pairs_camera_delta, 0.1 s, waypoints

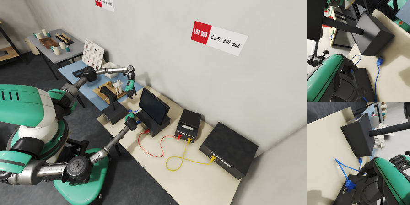R -148 149 1052, 38 29 88, -71 -52 48, 19, tips 15 23 124, 15 71 125, 7 43 74, -10 40 66, -21 39 59. L -169 -55 1155, 42 75 51, 57 -66 49, 20, tips 15 -22 125, 16 -71 125, 7 -43 74, -10 -40 66, -22 -39 59. Base. Camera 963, 2 -68 -74

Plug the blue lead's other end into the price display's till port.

R: position x=+0 y=+0 z=+0 rotation rx=+0.3 ry=-0.2 rz=+0.5 grip=-1 thumb thumb_x=+0 thumb_y=+0 thumb_z=+0 index index_x=+0 index_y=-1 index_z=+0 middle middle_x=+0 middle_y=+0 middle_z=+0 ring ring_x=+0 ring_y=+0 ring_z=+0 little little_x=+0 little_y=+0 little_z=-1 | L: position x=-36 y=+5 z=+2 rotation rx=+4.4 ry=-27.6 rz=+3.7 thumb thumb_x=+0 thumb_y=+0 thumb_z=+0 middle middle_x=+0 middle_y=+0 middle_z=+0 ring ring_x=+0 ring_y=+0 ring_z=+0 little little_x=+0 little_y=+0 little_z=+0 | base forward=+0 left=+0 turn_left=+0.0
